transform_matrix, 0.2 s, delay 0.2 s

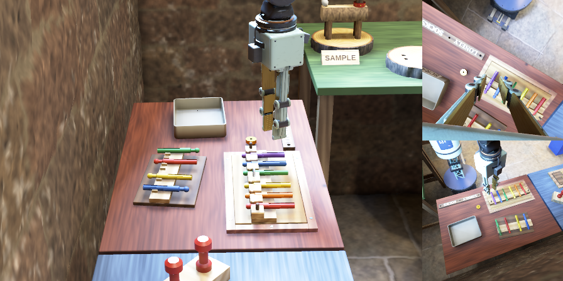R 822 223 108, -1 -1 -100, -37 93 -1, 39. Camera 957 1704 837, 1 -89 -46, -100 0 -2
matrix: -0.929 -0.370 -0.007 0.822 -0.370 0.929 -0.009 0.223 0.009 -0.006 -1.000 0.108; gripper: 0.039

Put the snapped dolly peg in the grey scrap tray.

matrix: -1.000 -0.015 -0.003 0.838 -0.015 1.000 0.001 0.303 0.003 0.001 -1.000 0.094
